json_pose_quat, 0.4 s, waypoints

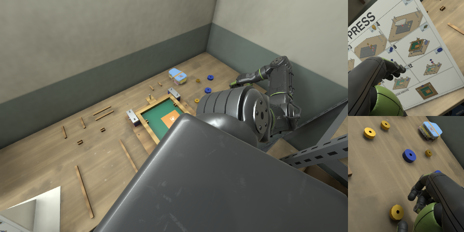R 25 -698 829, -1 0 -100, 98 17 -1, 23, tips 16 21 107, 16 73 107, 6 43 74, -10 40 66, -22 39 60. L 329 356 970, 0 0 -100, -91 42 0, 96, tips 15 12 123, 21 -106 124, 4 -106 125, -13 -107 122, -28 -104 102. Base. Head -57 57. Camera 56 -60 1383, 29 -45 -84, -84 -54 0
{"right": {"position": [0.025, -0.698, 0.829], "rotation": [0.002, -0.642, -0.766, 0.002], "gripper": 0.023, "thumb": [0.016, 0.021, 0.107], "index": [0.016, 0.073, 0.107], "middle": [0.006, 0.043, 0.074], "ring": [-0.010, 0.040, 0.066], "little": [-0.022, 0.039, 0.060]}, "left": {"position": [0.329, 0.356, 0.970], "rotation": [0.003, 0.539, -0.843, 0.001], "gripper": 0.096, "thumb": [0.015, 0.012, 0.123], "index": [0.021, -0.106, 0.124], "middle": [0.004, -0.106, 0.125], "ring": [-0.013, -0.107, 0.122], "little": [-0.028, -0.104, 0.102]}, "base": [0.000, 0.000, 0.000], "head": [-0.999, 1.001]}

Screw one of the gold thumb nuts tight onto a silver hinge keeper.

{"right": {"position": [0.024, -0.695, 0.797], "rotation": [0.002, -0.646, -0.764, 0.000], "index": [0.017, 0.073, 0.107], "middle": [0.006, 0.044, 0.073], "ring": [-0.010, 0.040, 0.065], "little": [-0.021, 0.039, 0.060]}, "head": [-0.999, 0.999]}
